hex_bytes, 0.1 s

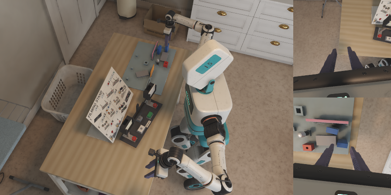R 195 1665 1663, 0 100 -1, 37 1 93, 57. L 29 1399 500, -43 90 4, 11 1 99, 39. Base. Camera 1780, 1 83 56, 100 -2 0

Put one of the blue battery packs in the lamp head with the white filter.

8008008008008008008D1800800800800800800B2F800800800
